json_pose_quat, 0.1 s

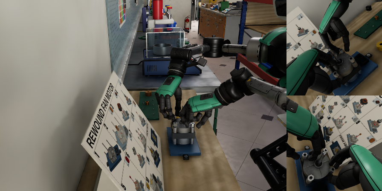R 492 -31 953, -15 14 -98, 70 71 -1, 18, tips 15 30 125, 24 64 125, 7 64 125, -10 40 64, -22 39 58. L 432 30 950, 15 -15 -98, -95 24 -18, 20, tips 16 -31 124, 24 -65 125, 6 -66 125, -10 -40 63, -21 -39 58. Base. Camera 573 762 1363, 3 -92 -39, -100 -2 -3
{"right": {"position": [0.492, -0.031, 0.953], "rotation": [0.096, -0.377, -0.920, -0.035], "gripper": 0.018, "thumb": [0.015, 0.030, 0.125], "index": [0.024, 0.064, 0.125], "middle": [0.007, 0.064, 0.125], "ring": [-0.010, 0.040, 0.064], "little": [-0.022, 0.039, 0.058]}, "left": {"position": [0.432, 0.030, 0.950], "rotation": [0.013, -0.608, 0.787, -0.108], "gripper": 0.020, "thumb": [0.016, -0.031, 0.124], "index": [0.024, -0.065, 0.125], "middle": [0.006, -0.066, 0.125], "ring": [-0.010, -0.040, 0.063], "little": [-0.021, -0.039, 0.058]}, "base": [0.000, 0.000, 0.000]}

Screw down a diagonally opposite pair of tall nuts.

{"right": {"position": [0.494, -0.031, 0.952], "rotation": [0.086, -0.170, -0.980, -0.054], "thumb": [0.015, 0.030, 0.124], "index": [0.024, 0.063, 0.125], "middle": [0.006, 0.064, 0.125], "ring": [-0.010, 0.040, 0.065], "little": [-0.021, 0.039, 0.059]}, "left": {"position": [0.434, 0.029, 0.951], "rotation": [-0.007, -0.763, 0.637, -0.110], "gripper": 0.018, "thumb": [0.016, -0.030, 0.124], "index": [0.024, -0.064, 0.125], "middle": [0.007, -0.064, 0.125], "ring": [-0.010, -0.040, 0.065], "little": [-0.021, -0.039, 0.059]}}
